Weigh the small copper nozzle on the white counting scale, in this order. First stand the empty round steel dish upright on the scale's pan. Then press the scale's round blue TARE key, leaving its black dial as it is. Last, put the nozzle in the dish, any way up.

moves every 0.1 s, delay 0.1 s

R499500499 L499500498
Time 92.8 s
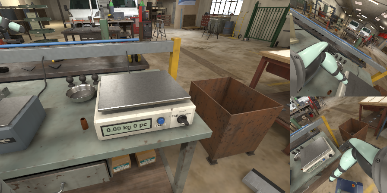C532 R570512295430568522552528581096t515488623i521606624m504606625r487607622e634527220 L426509340548551571582501443096t515512623i521394624m504394625r487393622e369539255

R499497499 L499498498
R499493498e500498504 L499493499e500486512
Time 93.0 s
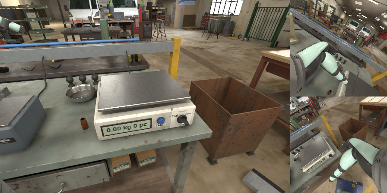C532 R570512296429568521552528581096t515488623i521606624m504606625r487607622e634528220 L426509340548551571582501443096t515512623i521394624m504394625r487393622e369539255

R499487498e500491504 L498487499e500479512
R499481498e500485504 L498481499e500474511
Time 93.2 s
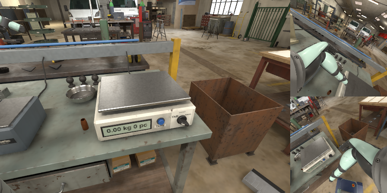C532 R570512295429568521552528581096t515488623i521606624m504606625r487607622e634528220 L426508340548551571582501443096t515512623i521394624m504394625r487393622e369540255

R499476498e499482505 L499477498e501470512
R499473499e498481507 L499474498e501469515
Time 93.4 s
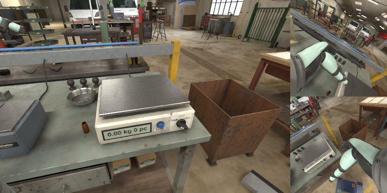C532 R570512295429568521552528581096t515488623i521606624m504606625r487607622e634529220 L426509340548551571582501443096t515512623i521394624m504394625r487393622e369540255

R499476499e499483507 L499476499e501471515
R498478499e500483505 L498478499e501472512
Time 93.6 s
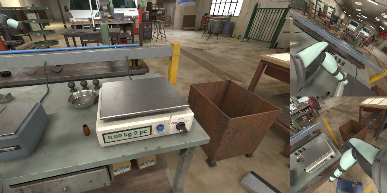C532 R570510295429568521552528581096t515488623i521606624m504606625r487607622e634528221 L426507340548551571582501443096t515512623i521394624m504394625r487393622e369539256

R499480499e500484504 L498480499e501472511
R499479498e500484504 L499479498e501472512
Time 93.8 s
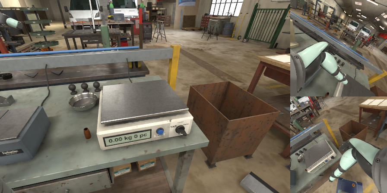C532 R570510295429568521552529581096t515488623i521606624m504606625r487607622e634528221 L425507340548552571582501443096t515512623i521394624m504394625r487393622e369539256

R499480498e500485505 L499480498e501473512
R499479498e500485505 L499480498e501473512
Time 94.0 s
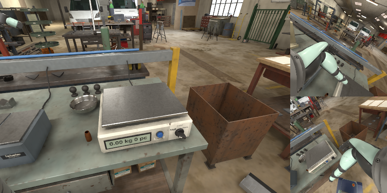C532 R570510295429568521552528581096t515488623i521606624m504606625r487607622e634527221 L426507340548551571582501443096t515512623i521394624m504394625r487393622e369539256

R499481499e500486505 L498482499e501474511
R499481499e500485505 L498481499e501473512
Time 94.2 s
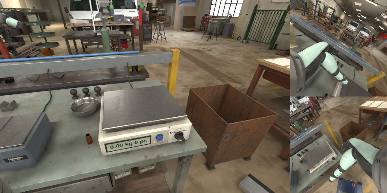C532 R570510295429568521552528581096t515488623i521606624m504606625r487607622e634527221 L426507340548551571582501443096t515512623i521394624m504394625r487393622e369539256

R499479498e500484505 L499479498e501471512
R499478498e500483505 L499478498e501471512
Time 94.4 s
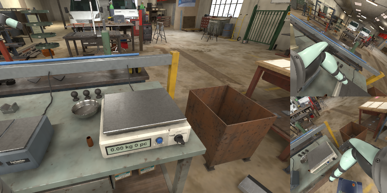C532 R570510295429568521552528581096t515488623i521606624m504606625r487607622e634528221 L425507340548551571582501443096t515512623i521394624m504394625r487393622e369539255

R499479498e500484505 L498480498e501472512
R498479498e500483505 L498480499e501472512
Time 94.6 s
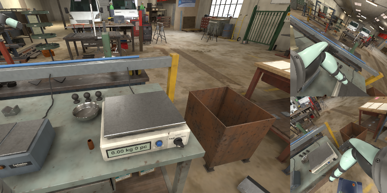C532 R570510295429568521552528581096t515488623i521606624m504606625r487607622e634528221 L425507340548551571582501443096t515512623i521394624m504394625r487393622e369539255

R498481499e500484504 L499481499e500472511
R499487499e501489503 L499487498e500476509
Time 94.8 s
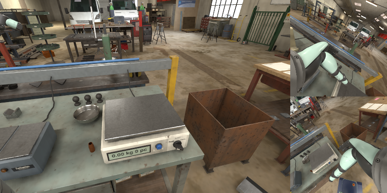C532 R570510295429568521552528581096t515488623i521606624m504606625r487607622e634528220 L425507340548551571582501443096t515512623i521394624m504394625r487393622e369540255

R499493498 L498493498
R499497498
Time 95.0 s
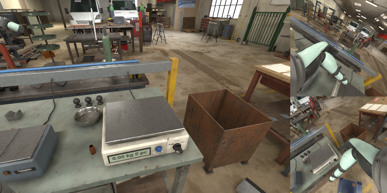C532 R570512295430568521552528581096t515488623i521606624m504606625r487607622e634528220 L426509340548551571582501443096t515512623i521394624m504394625r487393622e369540254

hold
hold
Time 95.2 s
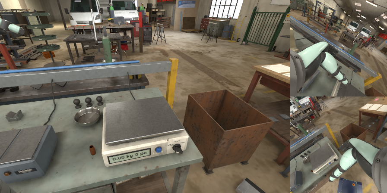C532 R570513295429568521552528581096t515488623i521606624m504606625r487607622e634528220 L425509340548551571582501443096t515512623i521394624m504394625r487393622e369540254

hold
hold
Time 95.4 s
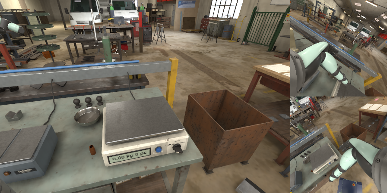C532 R570512295429568521552528581096t515488623i521606624m504606625r487607622e634528220 L425509340548551571582501443096t515512623i521394624m504394625r487393622e369539254

Rt507504501i500503499m500501500
Rt537527501i501509496m500509499r500504499
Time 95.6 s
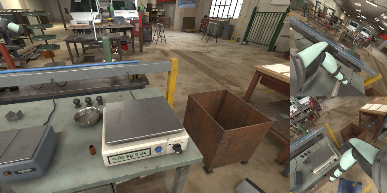C532 R570512295429568521552528581096t515488623i521606624m504606625r487607622e634528220 L425509340548551571582501443096t515512623i521394624m504394625r487393622e369539254

Rt558557487i503525486m500522495r499513495
Rt550582467i505530479m500539482r496528485
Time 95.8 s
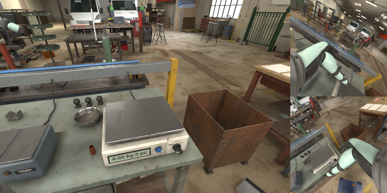C532 R570512295429568521552528581094t539502625i522611622m504612625r487609621e634528220 L425509340548551571582501443096t515512623i521394624m504394625r487393622e369539254

Rt510587453i505527478m500535479r496531480
Rt485561464i503516485
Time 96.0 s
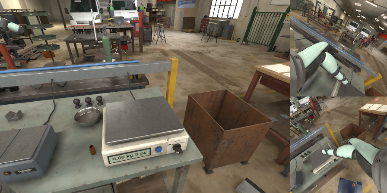C532 R570512295429568521552528581064t580556603i525631609m504639615r485628612e634528220 L425509340548551571582501443096t515512623i521394624m504394625r487393622e369539254

Ri501505494r498509492
Rt488509496i501503497m501500501
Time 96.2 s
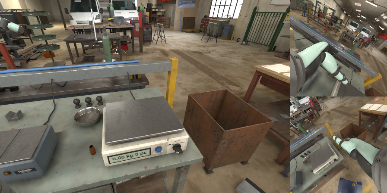C532 R570512295429568521552528581034t566597578i527640601m504651604r483642601e634528220 L425509340548551571582501443096t515512623i521394624m504394625r487393622e369539254

Rt493498506i501492507m501475517r500488510
Rt491489513i502481515m501418517r504439521
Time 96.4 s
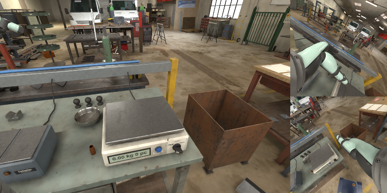C532 R570512295429568521552528581030t559601577i527641600m504650605r482642601e634528220 L425509340548551571582501443096t515512623i521394624m504394625r487393622e369539254

Rt484483516i502475518m501394475r507401492
Rt479482511m501423445r506414449
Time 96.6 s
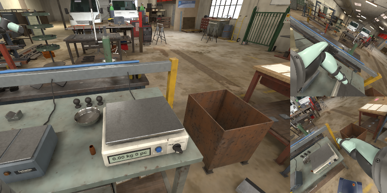C532 R570512295429568521552528581002t553594586i528628612m505594626r485602621e634528220 L425509340548551571582501443096t515512623i521394624m504394625r487393622e369539254

Rt482488505i501490505m501470450r504459439
Rt490495502i500493503m500496479
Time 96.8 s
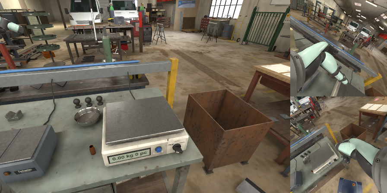C532 R570512295429568521552528581000t538583594i529616619m505541579r490537580e634528220 L425509340548551571582501443096t515512623i521394624m504394625r487393622e369539254

Rt498497501m500500493r500501489
Rt500498501m500501494
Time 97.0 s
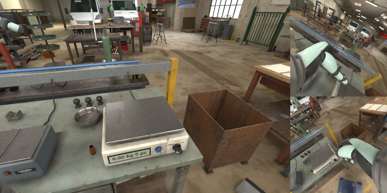C532 R570512295429568521552528581000t533580594i529612620m505539569r490538560e634528220 L425509340548551571582501443096t515512623i521394624m504394625r487393622e369539254

Rt500498500 L497502502500500501500t500497501i500503501m500504500r500504500
L495506507500501502500t500493501i500507501m500507500r500507500
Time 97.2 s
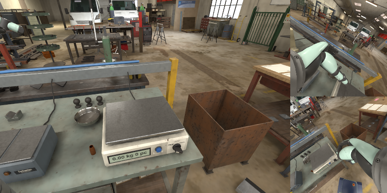C532 R570512295429568521552528581000t533579595i529610621m506540565r490538559e634528220 L425509340548552571582501443096t515512623i521394624m504394625r487393622e369539254

L490513516500501504500t500490501i500510501m500510500r500510500
L485521526500501506500t500489500i500510500m500511500r500510500
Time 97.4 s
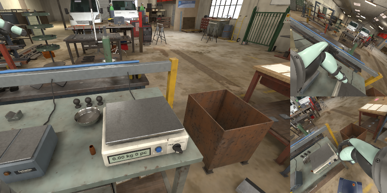C532 R570512295429568521552528581000t533578595i529610621m506541564r490538559e634528220 L424511342548553570581503442092t515507624i521400626m504399625r488399622e369540254

L485527532500502508500t500490500i500510500m500511500r500511500
L487532534500503510500t500490500i500510500m500511500r500511500
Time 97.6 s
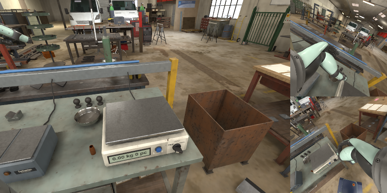C532 R570512295429568521552528581000t533578595i529610621m506540564r490538559e634528220 L421517349546555570581507441078t515500624i521407625m504406625r488405622e369542253

L491536534500502512500t500489500i500510500m500511500r500511500
L495539532499502512500t500489500i500511500m500511500r500511500
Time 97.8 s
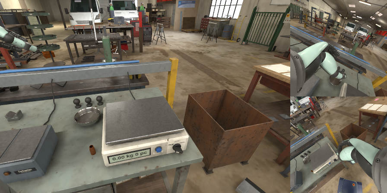C532 R570512295429568521552528581000t533578595i529610621m506540564r490538559e634528220 L419524357543559568578513439066t515494624i521413626m504413625r488413622e369543252

L500540528499503512500t500489500i500511500m500511500r500511500
L502543526500503513500t500490500i500511500m500511500r500511500
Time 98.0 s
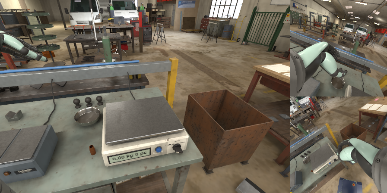C532 R570512295429568521552528581000t533578595i529610621m506540564r490538559e634528220 L418533364539563567576519438052t515487624i521420626m504420625r488420622e369542253

L504545524500503514500t500490500i500505500m500505500r500507500
L505546521499503515500t500496500i500506500m500505500r500505500
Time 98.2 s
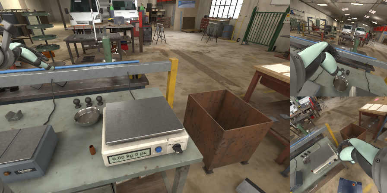C532 R570512295429568521552528581000t533578595i529610621m506540564r490538559e634528220 L419543370534567566572527436039t515481624i521427626m504427625r488427622e369540255

L506547517499504515500t500497500m500504500r500504500
L507548514499504514500t500500499i500502500m500501500
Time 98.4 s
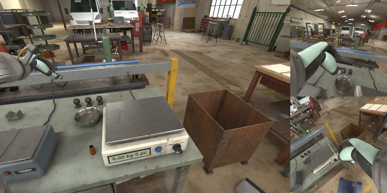C532 R570512295429568521552528581000t533578595i529610621m506540564r490538559e634528220 L420554374527572564566534433033t515477624i521429626m504429625r488429622e369539259

L507549513500503515500t501488498i500507499m500503499
L506549513500503515500t500499500i500501500m500501500
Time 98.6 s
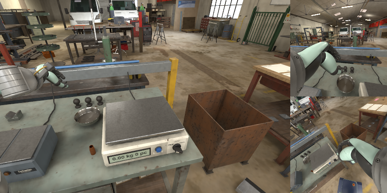C532 R570512295429568521552528581000t533578595i529610621m506540564r490538559e634528220 L422565377521575563560541431031t515476624i521431626m504430625r488431622e369538263

L504549514499503515500t500498500i500503500m500502500
L502548515499503514500t499504501i500497500m500500501
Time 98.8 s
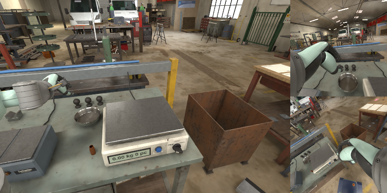C532 R570512295429568521552528581000t533578595i529610621m506540564r490538559e634528220 L423576381514577562553547430024t516472624i521434625m504432625r488432622e370538270

L500549516499504514500i500498500
L499549515499504514500
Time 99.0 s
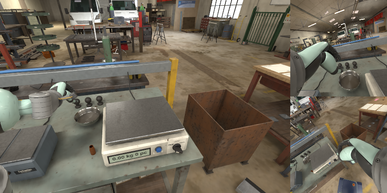C532 R570512295429568521552528581000t533578595i529610621m506540564r490538559e634528220 L423587384507579561546552428026t515474624i521433625m504432626r488432622e371538277

L499550512500503514500
L499551509500503513500
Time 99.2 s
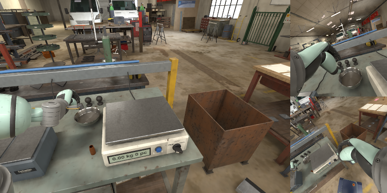C532 R570512295429568521552528581000t533578595i529610621m506540564r490538559e634528220 L423597388501580560538556426028t515475624i521432625m504432626r488432622e373540284

L499550506499503513500
L499548504499503513500
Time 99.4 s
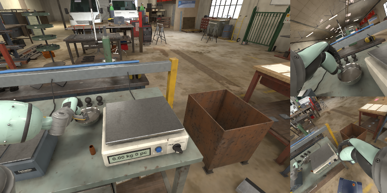C532 R570512295429568521552528581000t533578595i529610621m506540564r490538559e634528220 L423609389494580560530559425028t515475624i521432625m504432626r488432622e376542292

L499539502499502510500
L499525501500501506500
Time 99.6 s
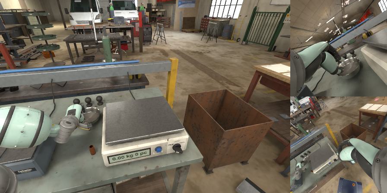C532 R570512295429568521552528581000t533578595i529610621m506540564r490538559e634528220 L423619390488579560523561424028t515475624i521432625m504432626r488432622e379545299

L499513500500501504500
hold
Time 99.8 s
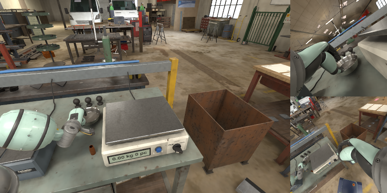C532 R570512295429568521552528581000t533578595i529610621m506540564r490538559e634528220 L423624391486579560520562424028t515475624i521432625m504432626r488432622e381547303

L499500499
hold
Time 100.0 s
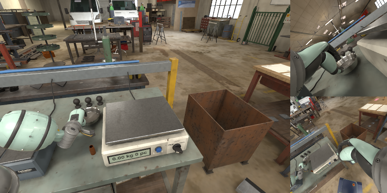C532 R570512295429568521552528581000t533578595i529610621m506540564r490538559e634528220 L423625391485579560519562424028t515475624i521432625m504432626r488432622e382548304

L499499499
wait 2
L498498498
